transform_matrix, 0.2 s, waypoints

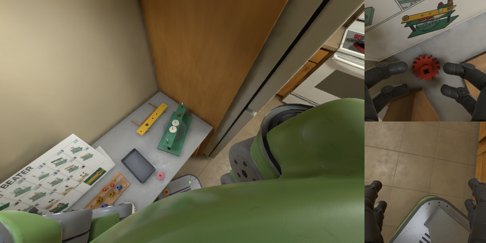R -172 -259 566, -40 -25 -88, -64 76 8, 126, tips 18 -74 147, 18 74 147, -18 74 147, -18 -74 147. L 166 606 885, 0 0 -100, 6 -100 0, 46, tips 19 31 130, 18 -31 130, -18 -31 131, -18 31 130. Base. Head -20 60. Camera 92 -21 1661, 47 -17 -87, -34 -94 0
right matrix: -0.650 -0.644 -0.402 -0.172 -0.600 0.761 -0.249 -0.259 0.466 0.079 -0.881 0.566; gripper: 0.126; thumb: 0.018 -0.074 0.147; index: 0.018 0.074 0.147; middle: -0.018 0.074 0.147; ring: -0.018 -0.074 0.147
left matrix: 0.998 0.055 0.005 0.166 0.055 -0.998 -0.003 0.606 0.004 0.003 -1.000 0.885; gripper: 0.046; thumb: 0.019 0.031 0.130; index: 0.018 -0.031 0.130; middle: -0.018 -0.031 0.131; ring: -0.018 0.031 0.130
base: 0.000 0.000 0.000
head: -0.348 1.048

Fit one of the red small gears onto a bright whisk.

right matrix: -0.650 -0.644 -0.403 -0.172 -0.600 0.761 -0.249 -0.259 0.467 0.080 -0.881 0.566
left matrix: 0.998 0.060 0.001 0.165 0.060 -0.998 -0.002 0.606 0.001 0.002 -1.000 0.879; gripper: 0.047; index: 0.018 -0.032 0.130; middle: -0.018 -0.032 0.131; ring: -0.018 0.031 0.131
